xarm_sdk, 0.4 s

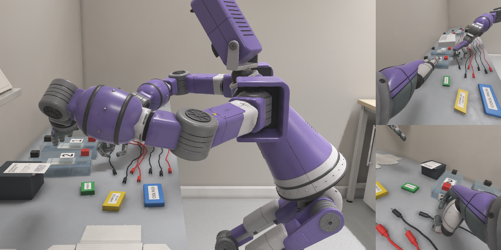R 540 44 41, -16 38 -91, 92 39 1, 10, tips 17 29 107, 18 65 108, 6 44 74, -10 40 66. L 522 357 172, -29 -29 -91, -70 71 0, 29, tips 56 -104 75, 27 -143 97, 5 -153 102, -17 -145 98. Base. Camera 174 1250 518, 9 -96 -27, -99 -10 4
right.set_servo_cartesian([540.4, 43.6, 40.6, 179.6, -24.0, 113.4])
right.set_gripper_position(89)
right.move_thumb(17.3, 29.2, 106.5)
right.move_index(17.8, 64.6, 107.9)
right.move_middle(6.3, 43.8, 73.9)
right.move_ring(-10.2, 40.2, 65.6)
left.set_servo_cartesian([522.0, 357.3, 172.1, -180.0, -24.2, -135.3])
left.set_gripper_position(260)
left.move_thumb(55.8, -103.7, 74.7)
left.move_index(26.9, -143.2, 97.2)
left.move_middle(4.7, -153.0, 101.6)
left.move_ring(-17.4, -144.8, 97.8)
base.move(0.0, 0.0, 0.0)

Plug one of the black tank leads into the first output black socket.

right.set_servo_cartesian([528.2, 75.4, 13.9, 179.9, -24.2, 113.3])
right.set_gripper_position(88)
right.move_thumb(16.8, 29.3, 106.4)
right.move_index(17.9, 64.2, 107.9)
right.move_middle(6.3, 43.9, 73.6)
right.move_ring(-10.2, 40.2, 65.7)
left.set_gripper_position(256)
left.move_index(26.9, -143.3, 97.1)
left.move_middle(4.7, -153.0, 101.5)
left.move_ring(-17.6, -144.1, 98.6)
base.move(0.1, 0.1, 0.0)
